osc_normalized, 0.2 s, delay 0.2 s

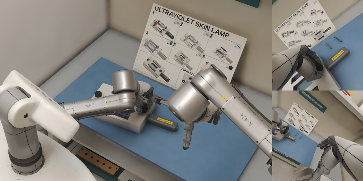R 487 -169 368, 0 0 -100, 100 0 0, 104, tips 9 -10 133, 25 112 135, 7 113 135, -11 113 131. L 698 152 74, -1 -1 -100, -100 -7 2, 26, tips 15 -31 134, 26 -72 135, 7 -74 135, -11 -43 71. Base. Camera -280 -514 1315, 58 42 -70, 60 -80 2

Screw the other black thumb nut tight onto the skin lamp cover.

[0.001, -0.002, 0.000, 0.000, 0.000, 0.000, -1.00, 0.000, 0.000, 0.000, 0.000, 0.000, 0.000, 0.000, 0.000, 0.000, 0.000, 0.000, 0.000, 0.006, -0.003, 0.000, -0.001, 0.007, -0.327, 0.54, -0.010, 0.013, 0.000, 0.000, 0.009, 0.000, 0.000, 0.012, -0.006, 0.000, 0.000, 0.000, 0.000, 0.000, 0.000]
